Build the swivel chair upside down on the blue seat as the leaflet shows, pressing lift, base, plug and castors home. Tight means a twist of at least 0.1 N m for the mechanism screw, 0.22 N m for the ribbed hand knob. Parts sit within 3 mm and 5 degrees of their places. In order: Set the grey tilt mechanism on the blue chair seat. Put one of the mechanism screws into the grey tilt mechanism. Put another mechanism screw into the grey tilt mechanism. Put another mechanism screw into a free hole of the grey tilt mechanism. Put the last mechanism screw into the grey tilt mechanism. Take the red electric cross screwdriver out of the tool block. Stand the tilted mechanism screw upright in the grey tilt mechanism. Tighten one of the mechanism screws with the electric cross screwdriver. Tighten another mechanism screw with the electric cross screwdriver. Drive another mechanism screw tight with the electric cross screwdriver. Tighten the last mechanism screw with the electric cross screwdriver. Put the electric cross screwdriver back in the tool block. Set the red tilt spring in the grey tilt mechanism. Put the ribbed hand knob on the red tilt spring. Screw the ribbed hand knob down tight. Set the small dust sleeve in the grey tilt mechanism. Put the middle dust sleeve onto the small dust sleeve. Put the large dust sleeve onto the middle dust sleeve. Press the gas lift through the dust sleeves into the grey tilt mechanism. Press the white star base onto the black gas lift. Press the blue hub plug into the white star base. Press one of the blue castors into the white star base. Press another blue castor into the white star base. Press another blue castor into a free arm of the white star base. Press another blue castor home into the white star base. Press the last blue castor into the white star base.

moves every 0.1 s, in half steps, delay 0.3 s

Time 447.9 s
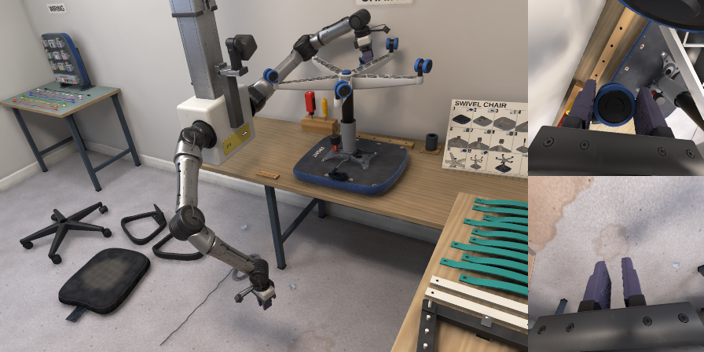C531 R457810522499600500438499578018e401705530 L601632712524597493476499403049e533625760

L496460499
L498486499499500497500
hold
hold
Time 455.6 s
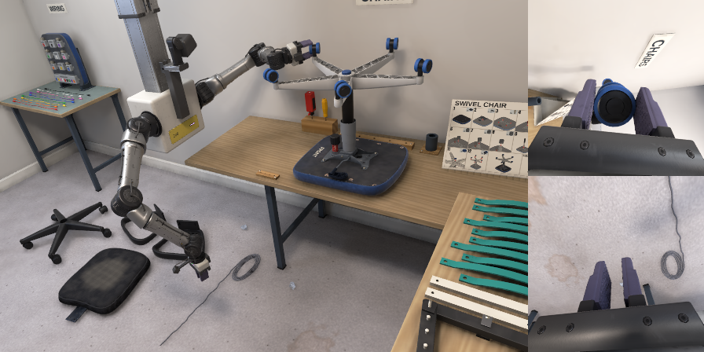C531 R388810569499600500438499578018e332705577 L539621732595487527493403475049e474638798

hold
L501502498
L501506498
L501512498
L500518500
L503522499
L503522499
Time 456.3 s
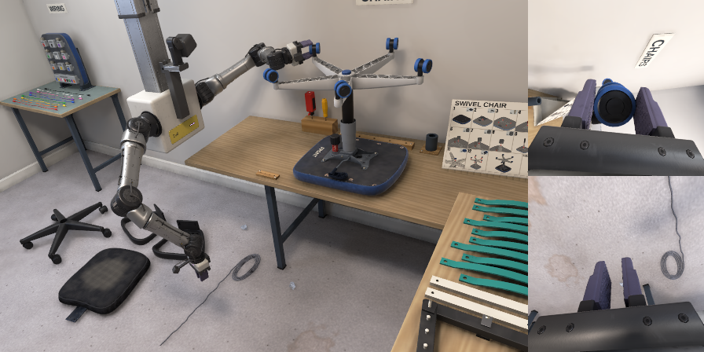C531 R388810569499600500438499578018e332705577 L539621732595486527493403476049e474638798

hold
hold
hold
L503514497
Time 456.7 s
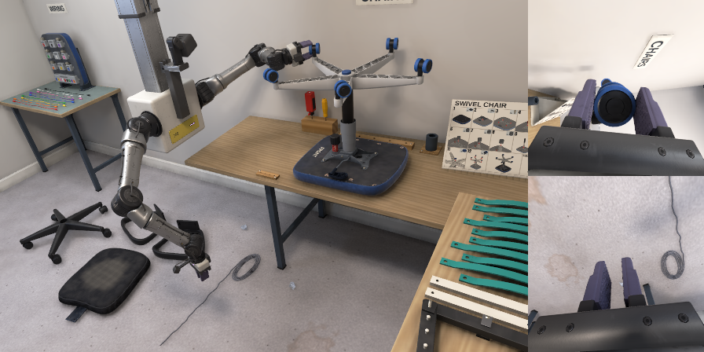C531 R388810569499600500438499578018e332705577 L539621732595485527492403477049e474639798

L503508497
L501502496
L501498498
L501498498
L501498498
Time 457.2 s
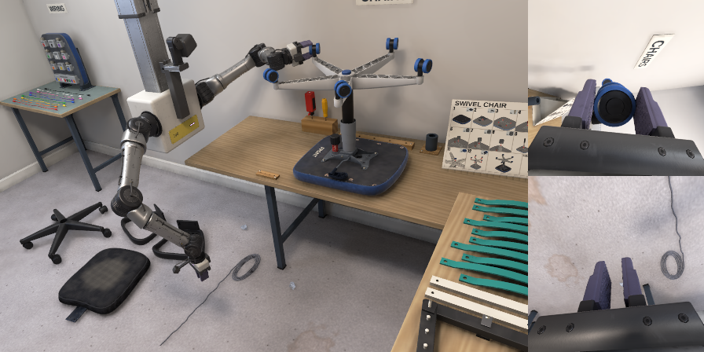C531 R388810569499600500438499578018e332705577 L539621732595487527493403476049e474638798

hold
hold
L501498498501500498519
hold
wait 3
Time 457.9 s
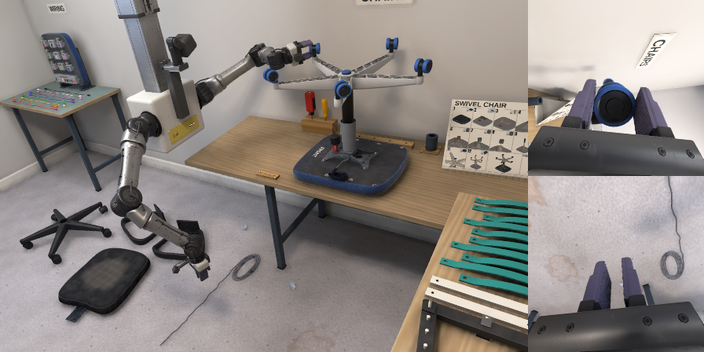C531 R387810569499600500438499578018e332705577 L539621732595487527494403475049e474638797

hold
hold
hold
L497502501
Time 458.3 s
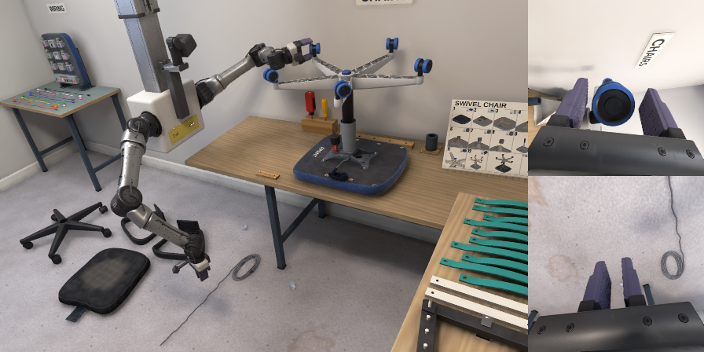C531 R388810569499600500438499578018e332705577 L539621731595486527493403475068e474638797

L484502496
L469504492500500500526
L452504490e496490499
L442502490e494484500
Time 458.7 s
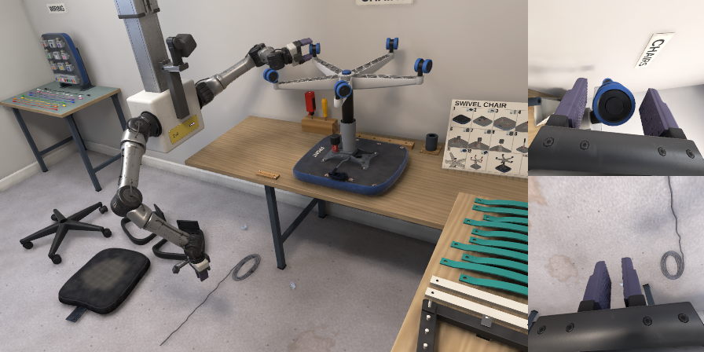C531 R388810569499600500438499578018e332705577 L537621731595486527493403475068e474638797

L436490498
L434478510
L432472518
L436470520e484482517
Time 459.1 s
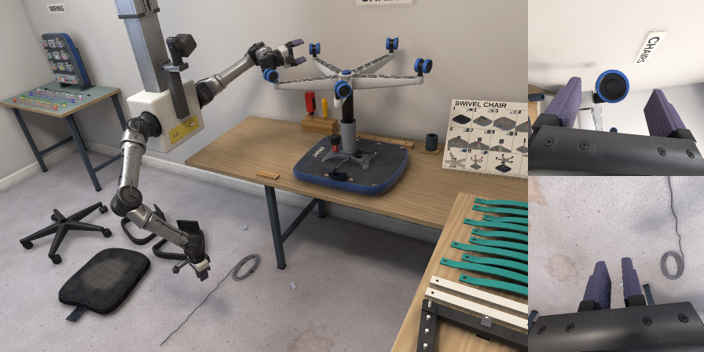C531 R387810569499600500438499578018e332705577 L525621730595486527493403475090e473636798

L449474514
L464482509
L483492506
L495496502
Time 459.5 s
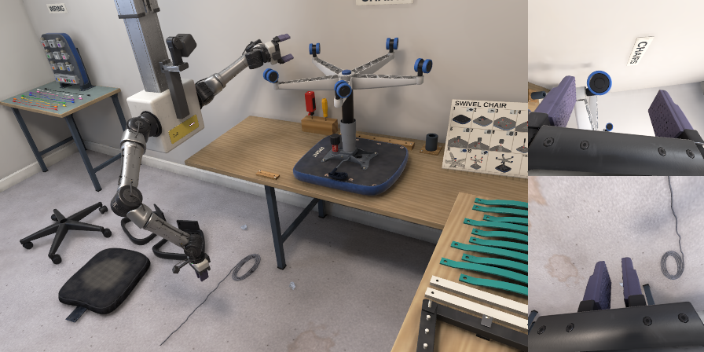C531 R387810569499600500438499578018e332705577 L512615733595486527493403475094e470633802

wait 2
R500500500500500500540
R500500500500500500540
R500500500500500500540
R500500500500500500540
R500500500500500500540
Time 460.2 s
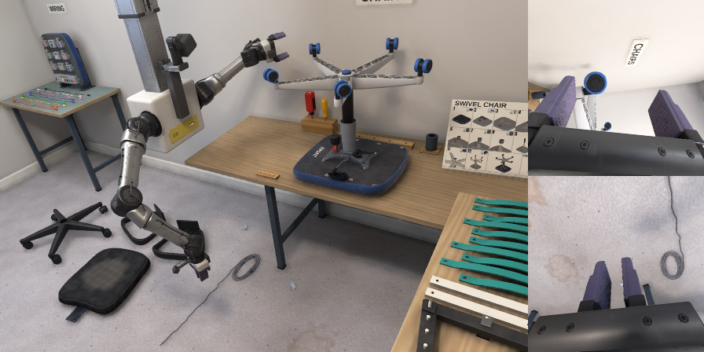C531 R388810569499600500438499578018e332705577 L509613734595486527493403475094e470632802

R500500500500500500540
R500500500500500500540
R500500500500500500540
R500500500500500500537
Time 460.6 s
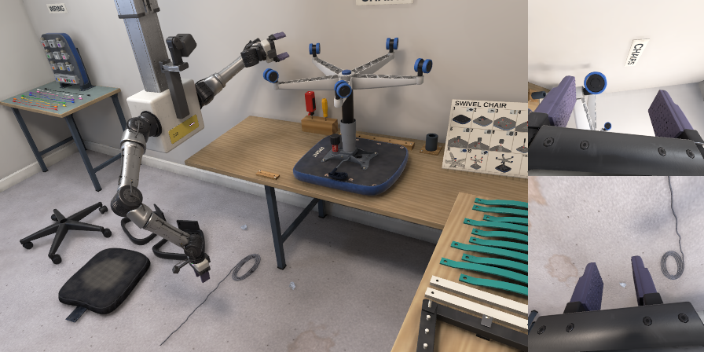C531 R388810569499600500438499578048e332705577 L509613734595486527493403475094e470632802

hold
hold
hold
hold
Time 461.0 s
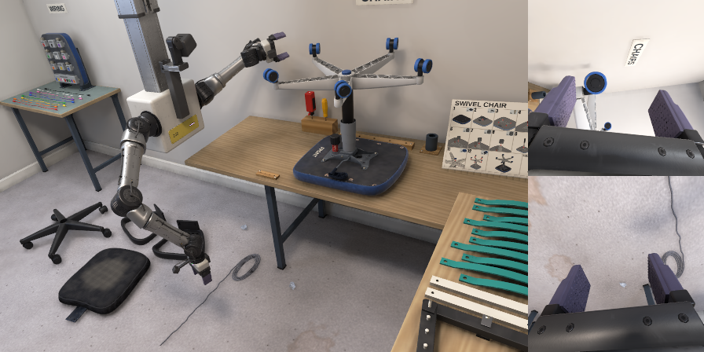C531 R388810569499600500438499578084e332705577 L509613734595486527493403475094e470632802

hold
hold
hold
hold
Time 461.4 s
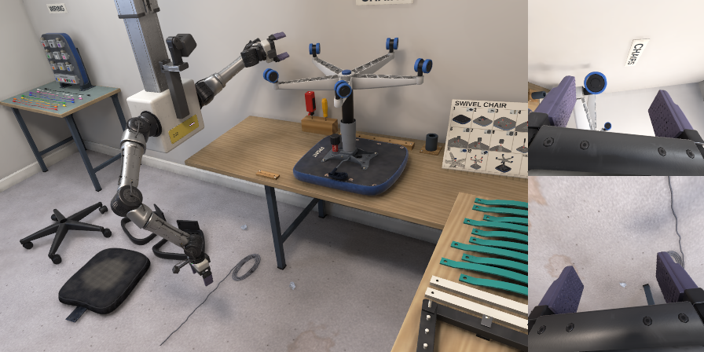C531 R388810569499600500438499578094e332705577 L509613734595486527493403475094e470632802

hold
hold
hold
hold
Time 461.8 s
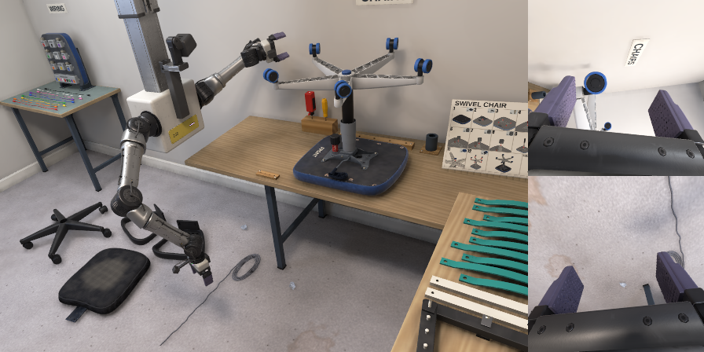C531 R388810569499600500438499578094e332705577 L509613734595486527493403475094e470632802

hold
hold
hold
hold
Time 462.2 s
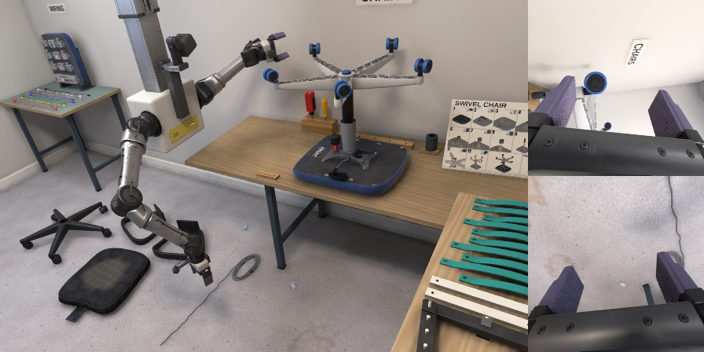C531 R388810569499600500438499578094e332705577 L509613734595486527493403475094e470632802

done
